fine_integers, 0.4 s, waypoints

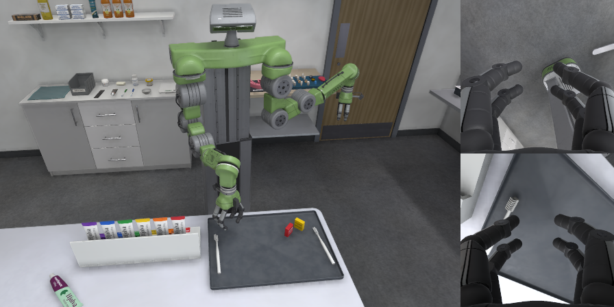R 501 -145 88, 5 -2 -100, -43 90 -4, 45, tips 19 -30 147, 18 30 147, -18 30 147, -18 -31 146. L -15 648 187, 0 0 -100, 86 -51 0, 40, tips 18 28 147, 18 -28 147, -18 -28 146, -18 28 147. Base. Camera 1390 -365 1005, -81 21 -55, 26 97 -1
50150,-14514,8758,-6884,30182,-481,4488,1876,-3048,14695,1842,3040,14676,-1842,3045,14698,-1842,-3078,14649,-1497,64832,18687,27254,15600,6,3973,1821,2794,14650,1842,-2779,14669,-1842,-2803,14640,-1842,2799,14652,0,0,0

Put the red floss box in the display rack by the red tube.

52824,-180,8297,-9404,29807,-158,4456,1876,-3053,14692,1842,3050,14670,-1842,3028,14702,-1842,-3045,14643,-1483,64832,18680,27245,15595,21,3999,1794,2825,14645,1842,-2771,14662,-1842,-2783,14634,-1842,2785,14646,-5,-14,1
